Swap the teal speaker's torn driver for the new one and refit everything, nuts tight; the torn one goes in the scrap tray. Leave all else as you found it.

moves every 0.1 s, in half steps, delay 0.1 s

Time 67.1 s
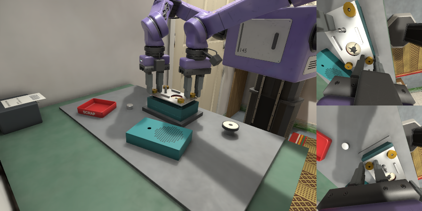C525 R498560410500600500589500545029e515483491 L532560401500600500595500530029e596476354

hold
R503502500
R503502500500500500500
R503502500500492500500 L502500501500492500500
R503502500500454500500 L502500501500454500500
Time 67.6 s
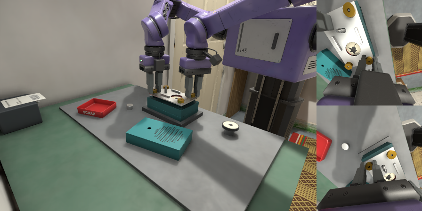C525 R498560410500600500589500546021e515483491 L532560401500600500595500531022e596476354

R503502500500410500500e490536500 L502500501500410500500e498474524
R503502500500378500500 L502500501500378500500
R503502500498368499500 L502500501500368500500
R503502500498366499500e489546501 L502500501500368500500e498460544
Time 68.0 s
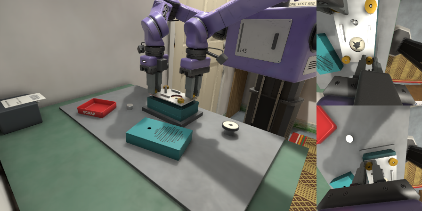C525 R498560410500600501561500580021e514487492 L532560401500600500572500569022e596471358

R503502500498366499500 L502500501500368500500
R503502500500366500500e490548500 L502500501500368500500
R503502500500366500500 L503500500500366500500
R503502500500366500500 L503500500500366500500e496472556
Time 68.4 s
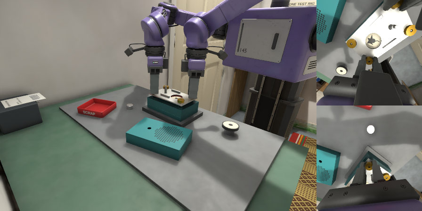C525 R498560410500600500482500598021e512493493 L532560401500600500497500600022e597462367

R503502500500366500500e495540496 L503500500500366500500
R503500500500366500500 L503500500500368500500
R503498500500366500500e497544495 L503498500500368500500
R503496500500366500500 L503496500500368500500
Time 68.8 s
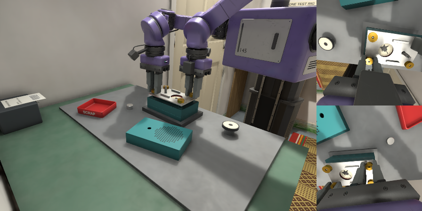C525 R498560410500600500415500552021e511500494 L532560401500600501423500564022e598456378

R503496502500376500500 L503494500500376500500
R503498502500414500500 L503498500500414500500
R503500500500458500500
R503500500
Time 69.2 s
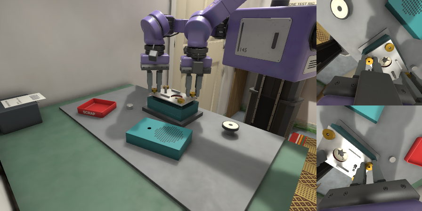C525 R498559410500600500402500479021e510505494 L532559401500600500400500495022e599452390

hold
hold
R503486500500500500500 L503486500500500500500e500506487
R500474503500502500500 L502474497500502500500
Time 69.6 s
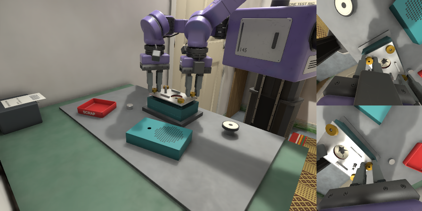C525 R498559410500600500403500474021e510505494 L532559401500600500400500490022e599452390

R486472514500510500500 L500472474500510500500
R469484529500522500500 L500482449500522500500
R448500543500532500500e498504524 L497498421500534500500
R436512551500538500500e497510526 L495508404500542500500
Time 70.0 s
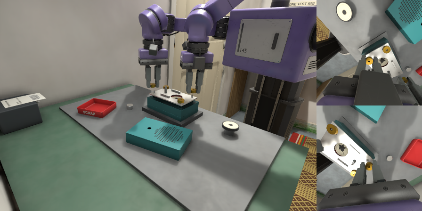C525 R496555412500600500402500480021e510503496 L532555397500600500400500496022e601451387

R432520556502540501500e499512530 L495516394500546500500
R432522556502542501500e498514524 L495518391500546500500
R434528557502542501500 L497522392499546502500
R434528557500542500500 L495522394499544502500
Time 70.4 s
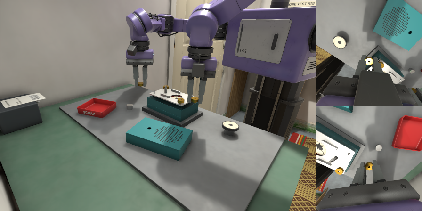C525 R484558422500600500400500505021e510504503 L530557379500600501403500524022e602455373

R434534557500542500500 L497526395499544502500
R435534556500542500500 L497526395498544499500e499558430
R436536554502542501500 L496528397498546499500
R439540554502542501500 L496530397499546502500
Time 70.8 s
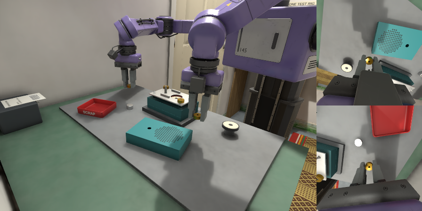C525 R471564432501600500405501531021e510506507 L529561360500600501413500550022e602462360

R444544547500540503500 L496532397499546502500
R452546544499536502500 L496534399499546502500
R468546531499528502500 L495540404499544502500
R482542516500520500500 L497546411499542502500
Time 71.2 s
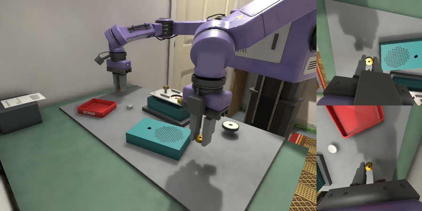C525 R460572441500600501416500554021e510509509 L528567341500600501431500573022e603472350

R496534505 L498548432500534500500
R502524501e499520482 L501546457500526500500
R503512502 L502536481499514502500
R503506502499500502500 L502526497
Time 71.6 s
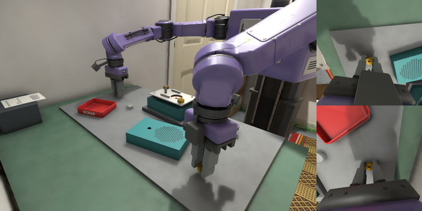C525 R457578443501600501421500561021e510511508 L527575327501600501450500586022e601482344

L502514501
hold
L503502500500500500500
hold
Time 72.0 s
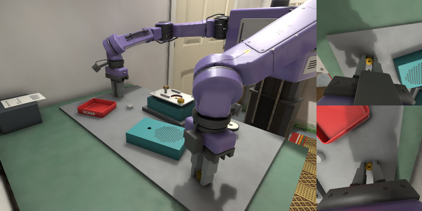C525 R457579443500600500421500561021e511512509 L527579326500600500452500588022e601484344

L503502502
hold
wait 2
R503500500500500500510 L504502501500500500510
hold
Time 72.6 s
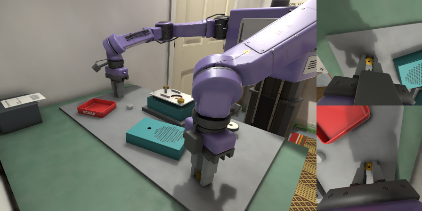C525 R457579443500600500421500561021e511512509 L526579326500600500452500588022e601484344

R503500502
hold
R503498502 L502496501
R503482500 L502480501
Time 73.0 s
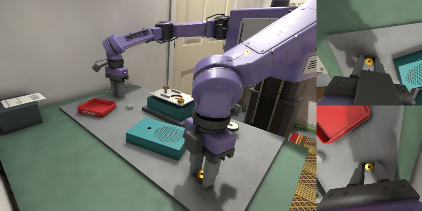C525 R457579443500600500421500561031e511512509 L527579326500600500452500588032e601484344

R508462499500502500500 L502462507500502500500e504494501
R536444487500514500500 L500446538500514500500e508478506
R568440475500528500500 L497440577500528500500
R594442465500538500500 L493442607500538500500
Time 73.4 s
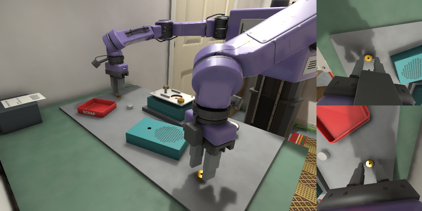C525 R461572441500600500424500565031e511508511 L526572330500600500456500590032e603479345

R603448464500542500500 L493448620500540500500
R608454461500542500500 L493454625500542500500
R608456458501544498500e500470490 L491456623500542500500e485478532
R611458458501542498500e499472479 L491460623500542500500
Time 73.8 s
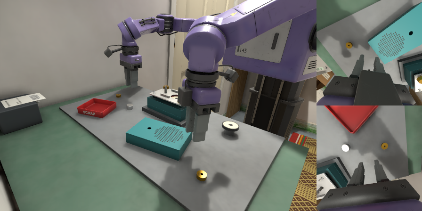C525 R476563436499600500440500580031e511502513 L524563349500600500477500597032e602472350

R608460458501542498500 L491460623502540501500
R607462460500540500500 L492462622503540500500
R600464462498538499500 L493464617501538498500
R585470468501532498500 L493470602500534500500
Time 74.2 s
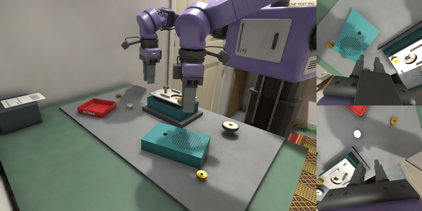C525 R495556428499600500463500593031e512496511 L522556371500600500503500600032e600468356

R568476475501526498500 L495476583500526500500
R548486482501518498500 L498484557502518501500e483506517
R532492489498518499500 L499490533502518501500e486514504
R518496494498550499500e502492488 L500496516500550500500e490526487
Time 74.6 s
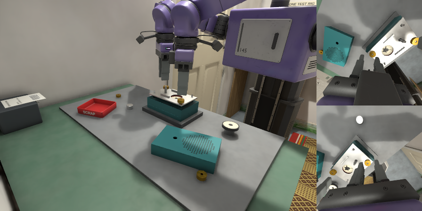C525 R508551423500600501480499598031e512490507 L521551387500600500521500598032e597465363

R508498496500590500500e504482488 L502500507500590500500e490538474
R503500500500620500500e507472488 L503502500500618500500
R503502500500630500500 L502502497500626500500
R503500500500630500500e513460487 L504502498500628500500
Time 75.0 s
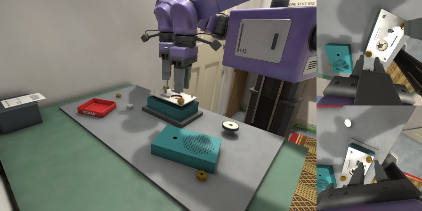C525 R510550422500600500536500593031e514484506 L521550389500600500570500571032e596471357

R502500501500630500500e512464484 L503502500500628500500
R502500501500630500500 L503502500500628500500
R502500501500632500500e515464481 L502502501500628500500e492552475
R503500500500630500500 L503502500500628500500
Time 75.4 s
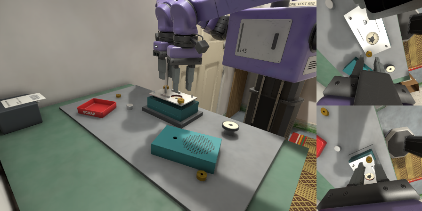C525 R510550422500600500589500546031e516478505 L521550389500600500600500508032e596477353

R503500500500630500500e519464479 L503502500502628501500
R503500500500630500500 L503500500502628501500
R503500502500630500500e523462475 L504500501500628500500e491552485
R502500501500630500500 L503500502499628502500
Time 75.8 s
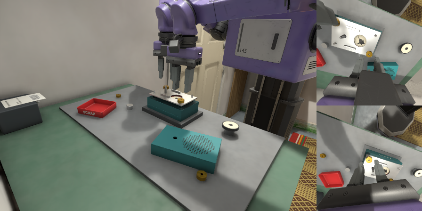C525 R510550422500600500594500466031e520470503 L521550389500600501575500434032e595485349

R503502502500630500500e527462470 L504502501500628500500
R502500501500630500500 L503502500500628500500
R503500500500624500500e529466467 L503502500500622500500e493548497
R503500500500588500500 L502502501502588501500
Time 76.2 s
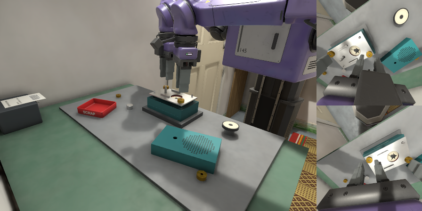C525 R510550422500600500539500408031e526462499 L521550389500600500504500400032e594493347

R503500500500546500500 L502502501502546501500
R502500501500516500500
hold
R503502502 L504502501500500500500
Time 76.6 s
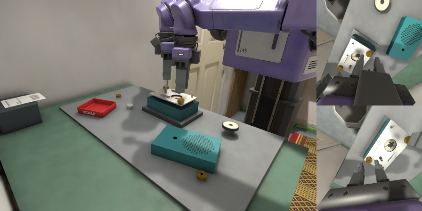C525 R510550422500600500500500400031e529458496 L521550389500600501464501407032e594497346

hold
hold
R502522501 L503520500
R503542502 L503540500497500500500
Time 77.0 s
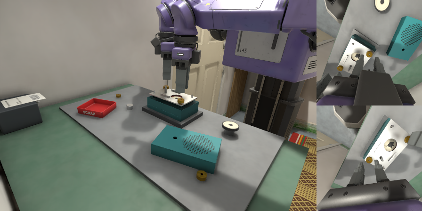C525 R510550422500600500499500400031e529458496 L521550389500600501464501407032e594497346

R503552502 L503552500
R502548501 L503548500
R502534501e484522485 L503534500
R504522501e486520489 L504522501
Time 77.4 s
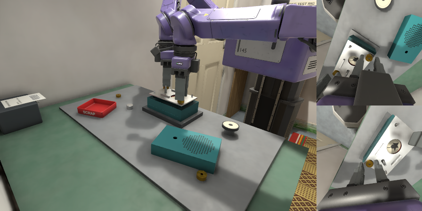C525 R510558422500600500499500400031e528460494 L521558389500600499464499407032e594500346

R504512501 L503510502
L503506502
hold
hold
